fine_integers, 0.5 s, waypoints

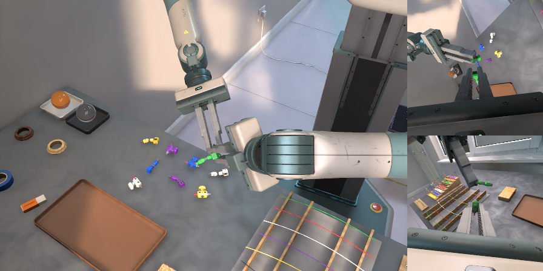R 455 -290 913, 74 57 -36, 46 -81 -35, 15. L 509 -255 958, -41 -61 -68, 37 56 -74, 13. Camera 1048 -44 1583, -65 -30 -70, -42 91 0
45521,-28952,91322,-21860,-3031,-13126,1483,50889,-25453,95783,-7779,-25618,11244,1283

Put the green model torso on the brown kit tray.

45760,-28223,91476,-21556,-3586,-13059,0,49547,-25890,94913,-7876,-25596,11271,0
